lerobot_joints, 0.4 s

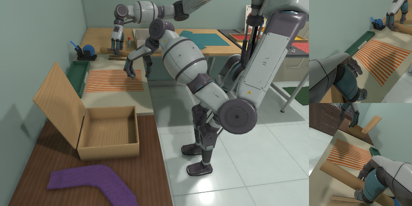R joints 36 49 -27 89 83 -71 -56, 638 -355 861, -1 -1 -100, 38 93 -1, 33, tips 21 29 153, 30 82 155, 6 83 154. L joints 33 30 -44 127 20 -93 40, 512 46 918, -9 2 -100, -97 24 9, 50, tips 22 -23 153, 30 -93 154, 6 -93 154. Torso joints 552. Base. Camera 553 828 1384, -12 -76 -64, -99 11 6
{"right_j1.pos": 35.7, "right_j2.pos": 49.5, "right_j3.pos": -27.2, "right_j4.pos": 88.8, "right_j5.pos": 83.2, "right_j6.pos": -70.8, "right_j7.pos": -55.7, "right_grip.pos": 28, "right_thumb_x.pos": 21.4, "right_thumb_y.pos": 28.8, "right_thumb_z.pos": 153.1, "right_index_x.pos": 29.9, "right_index_y.pos": 81.7, "right_index_z.pos": 154.7, "right_middle_x.pos": 6.0, "right_middle_y.pos": 83.0, "right_middle_z.pos": 154.4, "left_j1.pos": 32.8, "left_j2.pos": 30.3, "left_j3.pos": -43.5, "left_j4.pos": 126.9, "left_j5.pos": 19.5, "left_j6.pos": -92.8, "left_j7.pos": 40.3, "left_grip.pos": 42, "left_thumb_x.pos": 21.7, "left_thumb_y.pos": -22.7, "left_thumb_z.pos": 153.0, "left_index_x.pos": 29.7, "left_index_y.pos": -93.0, "left_index_z.pos": 154.4, "left_middle_x.pos": 5.8, "left_middle_y.pos": -93.5, "left_middle_z.pos": 154.2, "t1.pos": 551.8, "forward.pos": 0.0, "left.pos": 0.0, "turn_left.pos": 0.0}

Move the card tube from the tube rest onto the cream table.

{"right_j1.pos": 32.4, "right_j2.pos": 48.8, "right_j3.pos": -28.2, "right_j4.pos": 99.6, "right_j5.pos": 68.6, "right_j6.pos": -62.1, "right_j7.pos": -27.5, "right_grip.pos": 15, "right_thumb_x.pos": 22.4, "right_thumb_y.pos": 41.1, "right_thumb_z.pos": 150.7, "right_index_x.pos": 29.7, "right_index_y.pos": 73.0, "right_index_z.pos": 152.7, "right_middle_x.pos": 6.0, "right_middle_y.pos": 79.2, "right_middle_z.pos": 153.4, "left_j1.pos": 32.7, "left_j2.pos": 30.3, "left_j3.pos": -43.5, "left_j4.pos": 126.9, "left_j5.pos": 19.5, "left_j6.pos": -92.7, "left_j7.pos": 40.3, "left_grip.pos": 42, "left_thumb_x.pos": 21.7, "left_thumb_y.pos": -22.5, "left_thumb_z.pos": 152.8, "left_index_x.pos": 29.7, "left_index_y.pos": -93.3, "left_index_z.pos": 154.9, "left_middle_x.pos": 6.0, "left_middle_y.pos": -93.6, "left_middle_z.pos": 154.0, "t1.pos": 552.0, "forward.pos": 0.2, "left.pos": -0.1, "turn_left.pos": 0.0}
